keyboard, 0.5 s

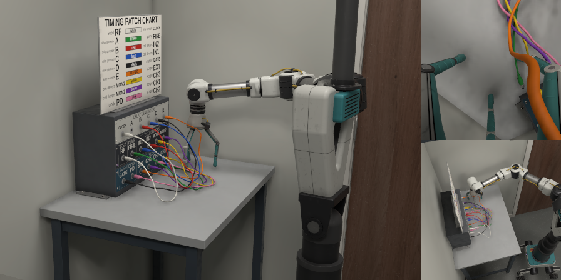R -37 635 2010, 0 100 0, -100 0 2, 126, tips 0 -69 200, 60 35 200, -60 35 200. Base. Camera 656, 1 26 97, 100 -2 0

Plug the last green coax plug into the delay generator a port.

> a2 s4 index 1 -1 -1
